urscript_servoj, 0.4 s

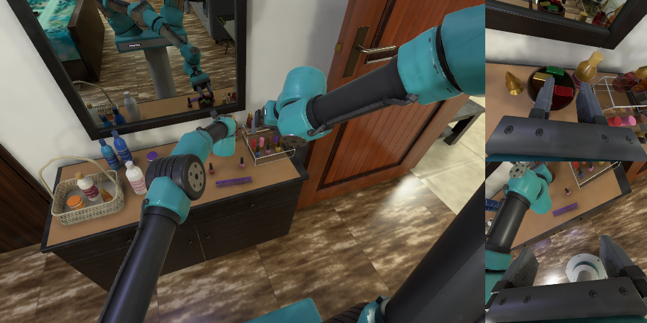R joints -5 7 136 -66 18 -102, 520 -269 427, 49 6 -87, -24 -95 -21, 94. L joints -25 90 35 72 -22 -76, 879 -206 146, 90 -19 -40, -16 -98 9, 36. Camera 45 -25 868, 64 -21 -74, -31 -95 0
servoj([-0.0843, 0.1272, 2.3741, -1.1593, 0.3091, -1.7827]) # right
rq_move(0) # right
servoj([-0.4441, 1.5707, 0.6153, 1.2571, -0.3780, -1.3284]) # left
rq_move(157) # left

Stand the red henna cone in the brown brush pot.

servoj([-0.4444, 1.3680, 0.8806, 1.2444, -0.4108, -1.2991]) # left
rq_move(106) # left
